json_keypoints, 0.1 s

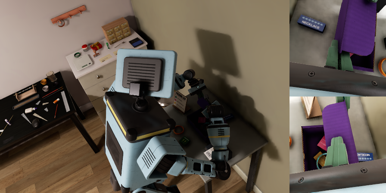R 491 22 202, 23 71 -67, 95 -1 31, 0. L 528 113 157, 2 -71 -71, -100 0 -2, 3. Base. Camera -86 -811 1392, 17 70 -70, 87 -44 -22
{"right": {"points": [464.0, -62.3, 282.4, 482.0, 22.5, 198.7, 501.0, 22.3, 205.0]}, "left": {"points": [526.2, 198.5, 242.0, 517.0, 113.5, 157.1, 539.6, 113.5, 157.6]}, "base": [0.0, 0.0, 0.000]}

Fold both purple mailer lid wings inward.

{"right": {"points": [464.9, -61.7, 281.3, 482.0, 22.5, 196.9, 501.1, 22.4, 203.0]}, "left": {"points": [527.2, 198.5, 242.1, 518.7, 113.5, 157.3, 539.0, 113.6, 157.6]}, "base": [0.1, 0.0, 0.000]}
